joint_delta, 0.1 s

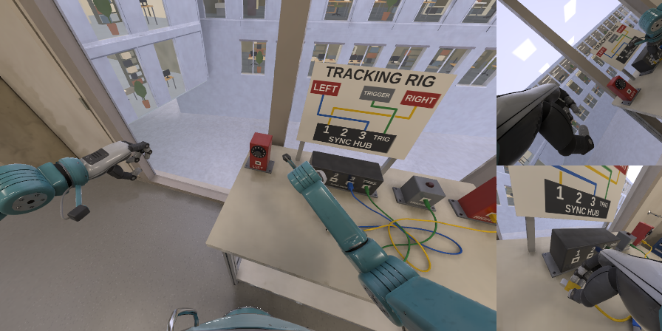R joints 28 12 -31 94 -18 -96 104, 537 -219 73, 36 13 -92, 30 -95 -2, 11, tips 15 34 124, 24 60 125, 6 60 125. L joints -6 81 -4 125 56 -13 13, 467 291 253, 52 -24 -82, -66 50 -56, 16, tips 17 -25 107, 17 -68 108, 6 -43 74. Torso joints 398. Base. Head 0 46. Camera 121 0 606, 69 0 -72, 0 -100 0

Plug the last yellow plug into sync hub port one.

R511475512476466436544489t502516495i498492497m500493497 L502499497499500500499501t500500500i500500500m500500499 B500500500
